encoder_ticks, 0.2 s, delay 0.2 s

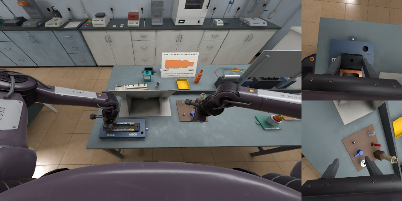R joints 103 67 -122 126 -61 -25 -107, 433 -269 172, 34 -4 -94, 88 -33 34, 70. L joints 91 37 -131 103 -69 -17 67, 396 289 58, -1 35 -94, 100 1 0, 56. Torso joints 819. Base. Head 0 53. Camera 130 0 721, 59 0 -80, 0 -100 0
3216,2815,665,3480,1356,1759,827,70,3081,2472,555,3221,1263,1858,2816,56,819,0,0,2048,2047,2654

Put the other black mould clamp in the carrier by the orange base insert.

3216,2814,665,3480,1356,1759,827,70,3079,2472,554,3219,1265,1857,2813,70,819,0,0,2048,2046,2654
